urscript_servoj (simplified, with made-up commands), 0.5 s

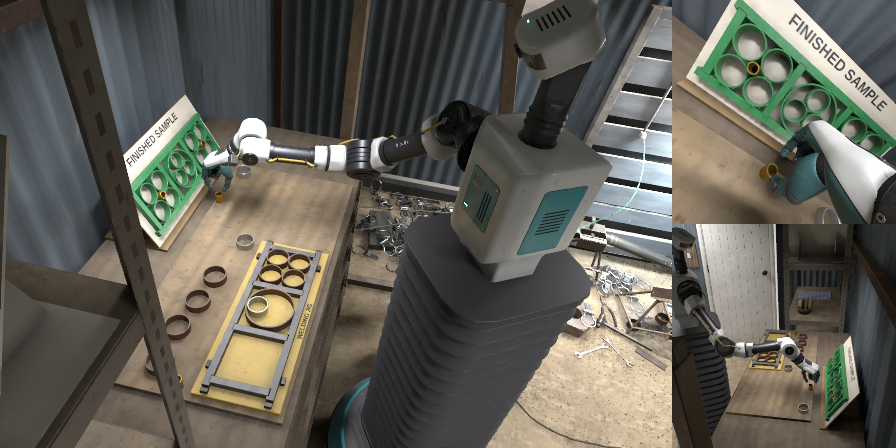R joints 22 42 68 28 -58 18, 509 -605 74, 3 -1 -100, 86 -50 3, 17, tips 15 24 124, 15 70 126, 7 43 74, -10 40 66, -22 39 60. Torso joints 442. Base. Camera 606 568 959, -29 -69 -66, -94 32 9
servoj([0.3910, 0.7416, 1.1874, 0.4836, -1.0118, 0.3185])
rq_move(210)
set_thumb([0.015, 0.024, 0.124])
set_index([0.015, 0.070, 0.126])
set_middle([0.007, 0.043, 0.074])
set_ring([-0.010, 0.040, 0.066])
set_little([-0.022, 0.039, 0.060])
set_torso([0.442])
set_base([0.000, 0.000, 0.0000])

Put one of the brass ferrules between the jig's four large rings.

servoj([0.3909, 0.7391, 1.1815, 0.4791, -1.0038, 0.3156])
set_index([0.015, 0.070, 0.125])
set_middle([0.006, 0.044, 0.074])
set_ring([-0.010, 0.040, 0.067])
set_little([-0.021, 0.039, 0.060])
set_base([0.000, 0.000, 0.0001])
